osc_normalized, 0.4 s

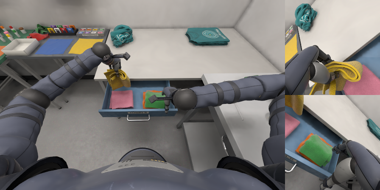R 405 -123 887, 0 0 -100, 100 0 0, 94, tips 15 -8 124, 21 101 126, 4 101 126, -13 101 122, -28 100 105. L 600 149 909, -10 1 -99, -99 9 10, 6, tips 15 -32 126, 20 -54 126, 3 -53 126, -13 -48 122, -27 -49 109. Base. Head 0 56. Camera 121 0 1374, 56 0 -83, 0 -100 0

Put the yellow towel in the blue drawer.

[0.000, 0.000, 0.000, 0.000, 0.000, 0.000, -0.96, 0.000, 0.000, 0.000, 0.000, 0.000, 0.000, 0.000, 0.000, 0.000, 0.000, 0.000, 0.000, 0.000, 0.000, 0.000, 0.022, -0.038, -0.249, -0.015, -0.041, -0.110, 1.00, 0.000, 0.000, 0.000, 0.000, 0.000, 0.000, 0.000, 0.000, 0.000, 0.000, 0.000, 0.000, 0.000, 0.000, 0.000, 0.000, 0.000, 0.000, 0.000, 0.000]
